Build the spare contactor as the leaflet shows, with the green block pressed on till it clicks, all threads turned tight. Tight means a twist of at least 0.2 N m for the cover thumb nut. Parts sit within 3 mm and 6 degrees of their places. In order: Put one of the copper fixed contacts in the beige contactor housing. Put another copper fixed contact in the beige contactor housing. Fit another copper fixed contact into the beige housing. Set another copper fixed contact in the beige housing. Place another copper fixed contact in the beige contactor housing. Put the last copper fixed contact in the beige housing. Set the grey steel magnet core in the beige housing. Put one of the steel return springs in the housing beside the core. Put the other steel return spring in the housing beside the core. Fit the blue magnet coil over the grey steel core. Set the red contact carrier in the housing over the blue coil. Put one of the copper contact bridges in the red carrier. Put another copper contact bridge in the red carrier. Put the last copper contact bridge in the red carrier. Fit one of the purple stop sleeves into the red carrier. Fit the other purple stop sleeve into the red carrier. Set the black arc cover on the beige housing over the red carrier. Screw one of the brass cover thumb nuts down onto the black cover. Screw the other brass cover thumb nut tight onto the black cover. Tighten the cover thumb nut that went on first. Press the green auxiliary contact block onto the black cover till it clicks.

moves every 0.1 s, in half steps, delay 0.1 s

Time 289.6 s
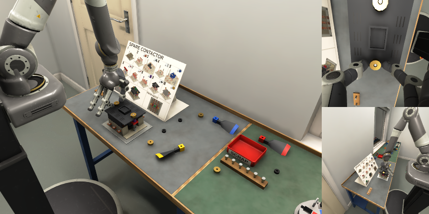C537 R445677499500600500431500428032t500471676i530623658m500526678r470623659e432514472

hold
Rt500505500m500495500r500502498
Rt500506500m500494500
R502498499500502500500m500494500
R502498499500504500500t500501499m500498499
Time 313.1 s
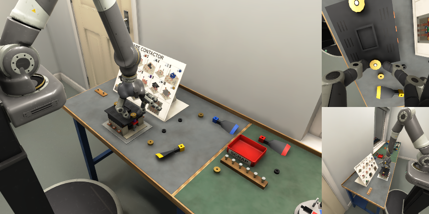C537 R467678477500600500589500546033t500471676i530625657m500527678r470616664e429518482

R497502505m500495500
R497502503t500506500m500495500
R498502501500502500500t500501499m500498499
Rt500512495i500497503m500480492r500501499
R500502500500502500500t500523490i500493506m500463482r500498502
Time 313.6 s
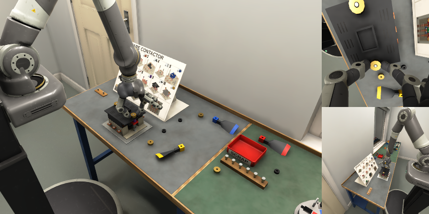C537 R467678477500600500589500546021t500477676i530624657m500521678r470621660e429518483

R500500500500504500500t500530485i500493506m500453472r500494505
R498500501500508500500i500492506m500455473r500492506
R498500501500532500500i500492506r500492506e492504515
R498500501500558500500i500492506r500493505
R498500501500572500500t500529486i500492505r500493505
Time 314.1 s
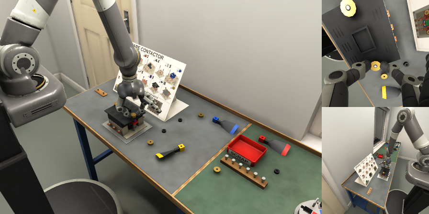C537 R467678477500600500596500529018t500478675i530614666m500520677r470612667e429518484

R498498501500576500500i500492505r500494504e481512537
R498498501500578500500i500493504m500455473r500497502
R498500501500580500500i500492504
R498498501500580500500
R498498501500578500500i500494503m500455474r500499500
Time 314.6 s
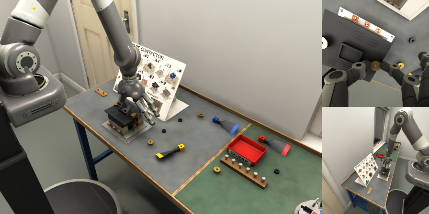C537 R467678477500600500587500450018t500479675i530600674m500520677r470606671e423522495

R498498501500578500500i500494503m500454473
R498498501502580499500r500498501
R498498501502580499500r500496502e479522537
R498498501500580500500
R498498501500580500500r500496502
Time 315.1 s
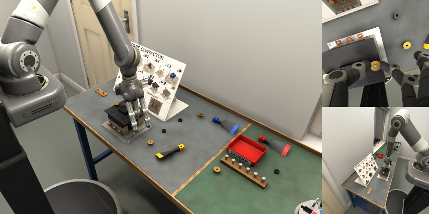C537 R467678477501600500536500407018t500478675i530595676m500520678r470603673e419526503

R498498501501576502500m500455473r500496502
R498498501501566502500
R498498501500550500500
R498498501502528499500r500497501
hold
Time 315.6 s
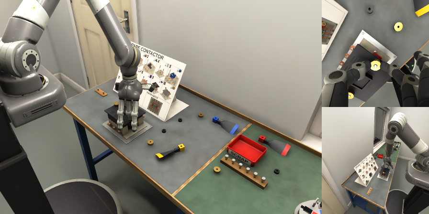C537 R467678477500600500480500402019t500478675i530595676m500520678r470598675e415532511

R499498502500504500500
Rr500498501
hold
R498498501502506499500
R498498501502522499500
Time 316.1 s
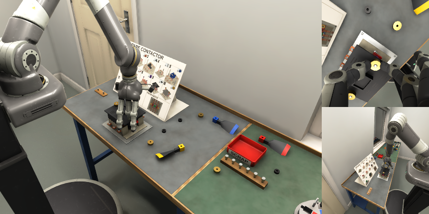C537 R467678477500600500477500403018t500478675i530595676m500520677r470595677e414532511

R499498502500538500500
R499498502500546500500
R498498501502544499500
R498498501502528499500
R506498498500512500500
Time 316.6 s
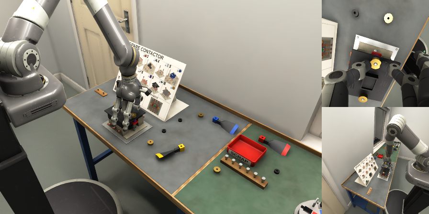C537 R466678478500600500447500416017t500479675i530595676m500519677r470594677e412535515

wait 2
Rt500522490m500465482
Rt500508498m500487496
R505496496t500499500m500501500
Rt500498500m500502500
R507500496t500497499m500502499
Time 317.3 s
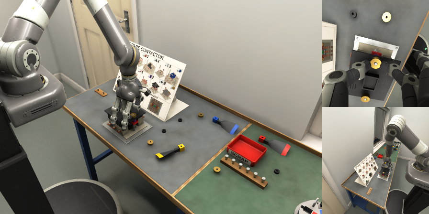C537 R466678478500600500445500417021t500477675i530595676m500521678r470594677e412535515

R509502493
hold
Rt500499500
hold
hold
Rt500502501i500530480m500502501r500530480
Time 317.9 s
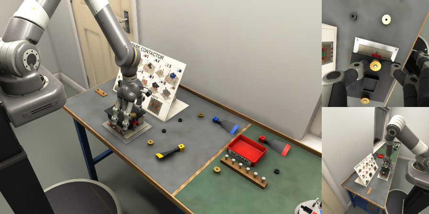C537 R467678477500600500445500417026t500474675i530595676m500523677r470594677e413536514

hold
Rt500503501
Rt500503499i500507494m500493498r500508494
R500500500t500515494i500497503m500475490r500497503
Rt500525488i500493506m500461480r500493506
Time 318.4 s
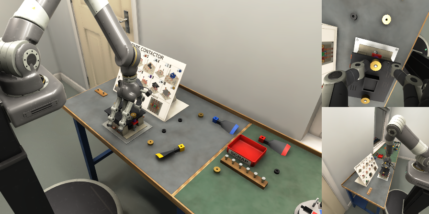C537 R467678477500600500445500416025t500476676i530624658m500524678r470624657e413535514

Rt500525488i500492506m500462480r500493506
Rt500526488i500492506m500461480r500492506
Rt500528487i500492506m500457477r500492506
Ri500492505r500492506
Ri500492505r500492505
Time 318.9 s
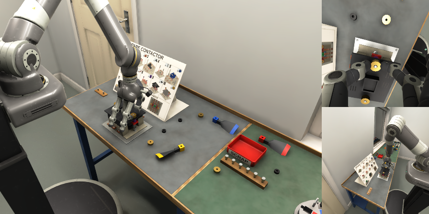C537 R467679477500600500445500417020t500478674i530613666m500521677r470613666e413536515

Ri500492505r500493505
R500498500500504500500i500492505
R500498500500508500500i500492505r500496502
R500498500500510500500t500528487i500494503r500502499
R500498500502514499500
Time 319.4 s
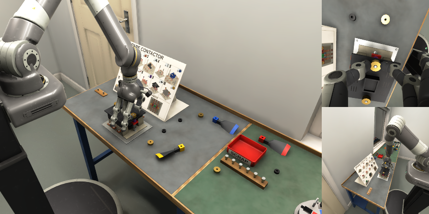C537 R467679477500600500442500418019t500478674i530601674m500521677r470604673e413536515

R500498500502518499500r500499500
R499498502500518500500i500498501m500457476r500499500
R499498502500518500500
R499498502500518500500i500498501r500496502
R500498500500518500500
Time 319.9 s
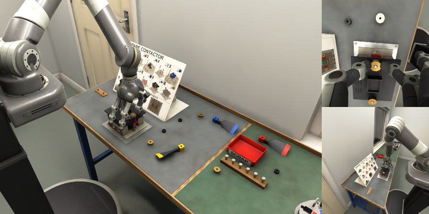C537 R467678477500600500429500430018t500479674i530596676m500520677r470605672e411538517

R500500500500518500500t500523490i500498501m500464482r500494503
R500500500500518500500t500522491m500465483r500495502
R500498500500518500500t500524489i500499500m500461480
R500500500500516500500t500527487m500458476r500496501
R500500500500512500500r500497501
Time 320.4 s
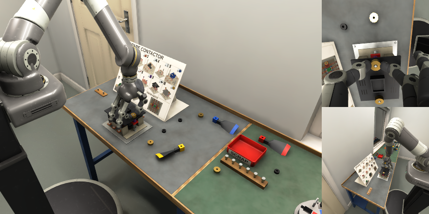C537 R467678477500600500419500441018t500479674i530594677m500520677r470597675e411539518

R500500500500508500500
R500500500500508500500
R500500500500508500500
R500500500500508500500
R500500500500508500500
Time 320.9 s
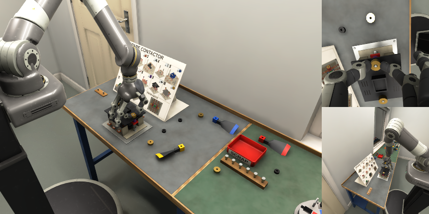C537 R467678477500600500415500448018t500479674i530594677m500520677r470594676e410540519

R500500500500508500500
R500500500500508500500
R500500500500508500500
R500500500500498500500
hold
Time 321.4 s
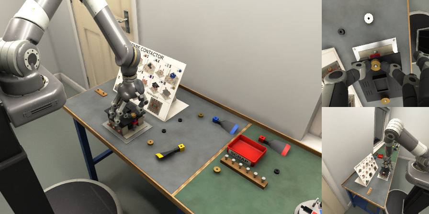C537 R467678477500600500412500452018t500479674i530594677m500520677r470594676e410540519

hold
hold
hold
Re509488487
Re523464464
Re531452449
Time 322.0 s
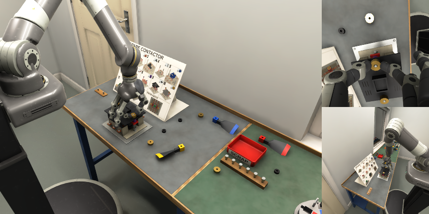C537 R467678477500600500414500450018t500479674i530594677m500520677r470594676e411539518

Re534452445
Re534456443
Re532462445
Re528468446
Re527474449
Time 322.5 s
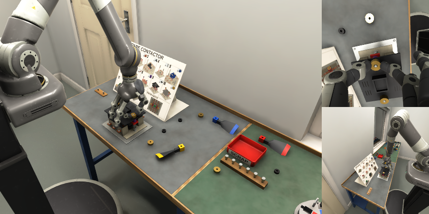C537 R467678477500600500414500450018t500479674i530594677m500520677r470594676e421524500

Re526476451
Re524480454
Re523484456
Re521486459
Re520488461
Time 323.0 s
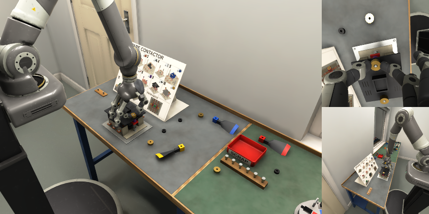C537 R467678477500600500414500450018t500479674i530594677m500520677r470594676e426520489

Re519490463
Re517492466
Re515494466
Re514496469
Re513496471
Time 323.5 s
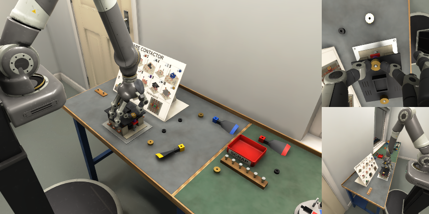C537 R467678477500600500414500450018t500479674i530594677m500520677r470594676e431517479

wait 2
Rt500526488m500459478
Rt500513495m500479491
R500502500t500499500m500499500
Rt500498500m500501500
Rt500497500m500502500
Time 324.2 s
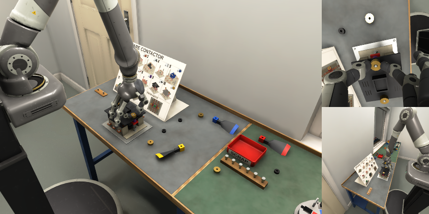C537 R467678477500600500413500450020t500478674i530594677m500521677r470594676e433516475

Rt500497500m500503500
R500498500t500490500i500510495m500509500r500510495e502498493
R500482500t500481501i500517491m500518501r500517491
R504464505500496500500t500482501i500517491m500517501r500517491
R511450530498484501500i500516489r500516489
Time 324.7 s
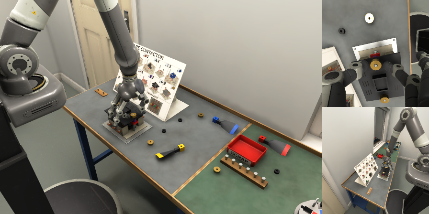C537 R467676477500600500413500450047t500465675i530606671m500535678r470606670e430514474

R522442556498470499500i500514489r500514490
R531434581498458499500i500511491r500511491
R538428595496450499500i500507494
R541428601495446497500
R542428603497442497500i500502499r500503497
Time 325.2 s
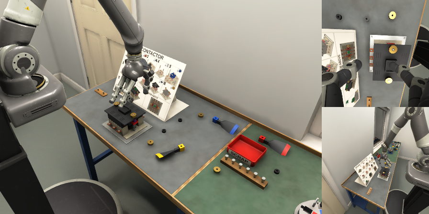C537 R474660494501600498433500426063t500456676i530623658m500542678r470621660e419510479

R540428603499438496500r500503497e492498500
R541428601499436496500
R542432603499432496500r500503497
R543440608499428496500r500503497
R548448609500426494500r500503497
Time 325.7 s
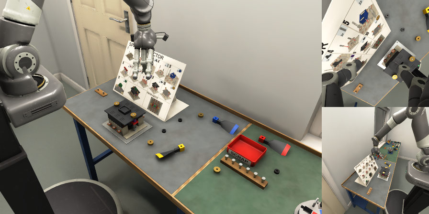C537 R485640522506600498487498401063t500456676i530625657m500542678r470619662e416510481

R549454607500428494500r500503497
R549456607501432496500r500503497
R549464605503436495500r500504496
R544498598503448497500
R535534588503460497500r500506495
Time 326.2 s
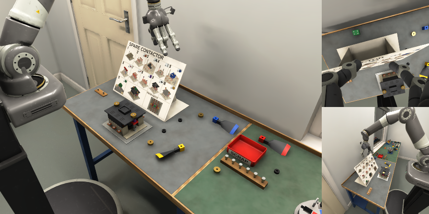C537 R498627553511599503552497415063t500456676i530625657m500542678r470615665e425518489

R523570574503474497500
R513594559504484499500
R507608546504492499500r500505496
R503612539r500505496
R498614536501500498500r500505496e524570535
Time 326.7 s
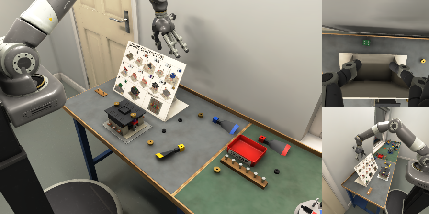C537 R504646572510599507571497430063t500456676i530625657m500542678r470618663e435537501

R497614532r500504496
R498612528502502499500r500503497
R496608524
R495600520
R496588516501504498500
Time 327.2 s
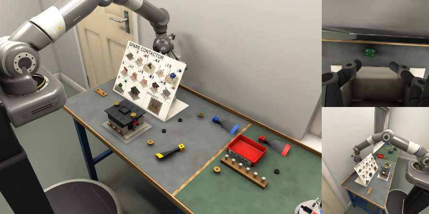C537 R504679581510599507571497430063t500456676i530625657m500542678r470624657e441563512

R498568509
R499546504502502499500
R500522500
hold
hold
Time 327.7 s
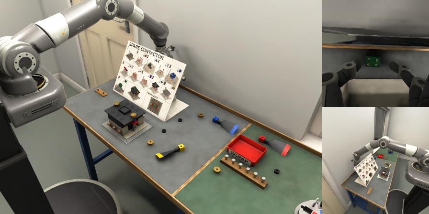C537 R503692583511599507570497429063t500456676i530625657m500542678r470624657e442571515

hold
R496512501500502500500t500504500m500496500
R493524504500506500500t500505500m500495500
R493528504m500495500
R497526503t500505500m500495500
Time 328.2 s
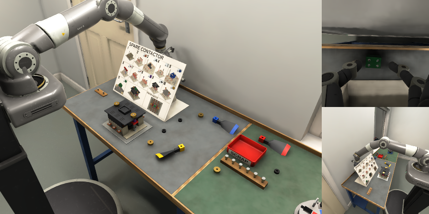C537 R503695584511599507569497427059t500458676i530625657m500540678r470625657e442573515

R500518500t500505500m500495500
R500510500m500495500
R500504500t500505500m500495500
R500502500t500505500m500495500
Rt500505500m500495500
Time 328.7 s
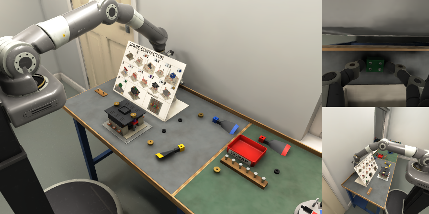C537 R502699584511599507568497427045t500464676i530625657m500533678r470625657e442576516

R500500500500502500500t500505500m500495500
Rt500505500m500495500
Rt500503499i500499501m500494498r500499501
Rt500510497i500496504m500483494r500494505
Rt500517494i500493506m500473489r500493506
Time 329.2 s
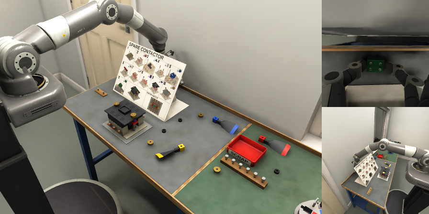C537 R502699584511599507567497426037t500469676i530625657m500529679r470624657e441576516

R501494498t500519494i500491508m500472489r500492506
R501472498500498500500i500491507m500471489r500492506
R499446496500494500500t500519494i500493505r500492506
R497416490500490500500i500494504r500492505
R498394486500484500500i500495504r500492505
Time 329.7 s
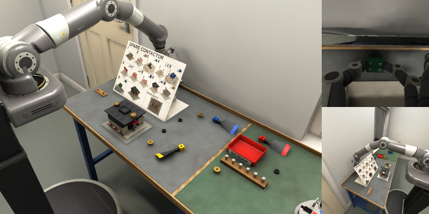C537 R502691583511599507570497429034t500470675i530611668m500527677r470612667e441566514

R498394484500482500500i500494504r500492505
R497402482500482500500r500492505
R497404482498482501500i500498501r500492505e498432463
R496396478499478502500e497432459
R494388473499474502500i500499500r500496502e491430455
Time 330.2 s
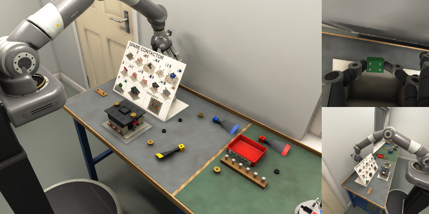C537 R501666580511599509580497440034t500470675i530605672m500527677r470601674e439548507

R493380469498470501500i500497501r500498500
R489378462498462501500i500496502r500499500
R484386451499452502500i500495503r500498500
R477408434499440502500i500495503r500498501
R469434419499430502500
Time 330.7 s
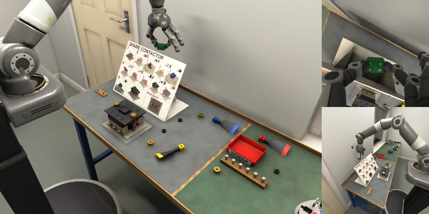C537 R498631568506599513597497476034t500470675i530600674m500527677r470596676e434524487

R458468410499422502500i500499500
R451496402498418501500
R446514399498418501500
R440522399499420502500i500498501m500472490
R442526404499420502500
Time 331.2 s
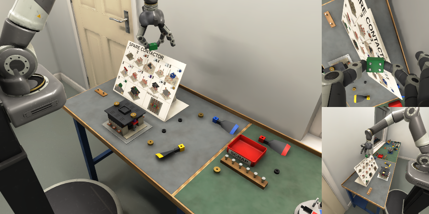C537 R487626545499599513591496542034t500470675i530598675m500527677r470595676e430512469

R447530409499420502500e495484445
R451538416497420503500e501490454
R456546419496420501500e506496463
R460552424498420501500e510500470
R460558426499420502500
